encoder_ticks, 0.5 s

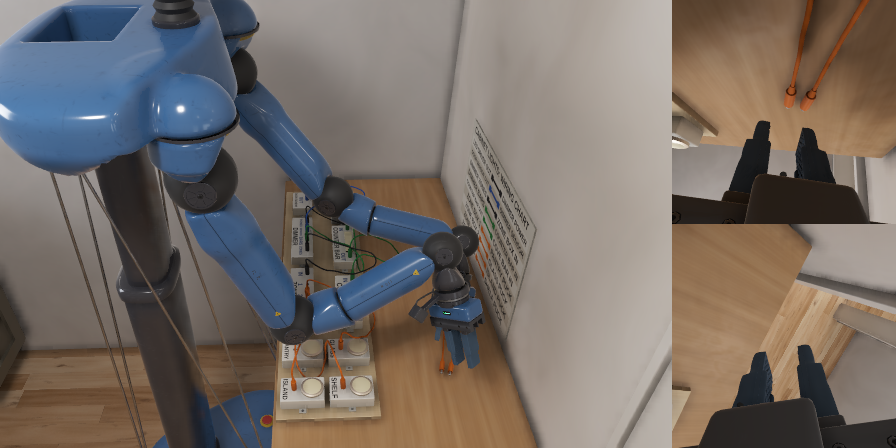R joints -7 15 107 -28 -108 -48, 547 -257 189, 23 -42 -88, 62 -63 46, 25. L joints -20 34 52 37 -86 90, 555 -96 74, -19 -57 -80, 96 -30 -1, 25. Torso joints 788. Base. Camera 258 -972 1059, 4 80 -60, 100 -4 1
1967,2219,3261,1730,817,1506,25,1824,2437,2637,2468,1071,3073,25,788,0,0,2048

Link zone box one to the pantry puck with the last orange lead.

1968,2219,3261,1731,817,1506,25,1806,2438,2579,2448,1155,3078,25,788,0,0,2048
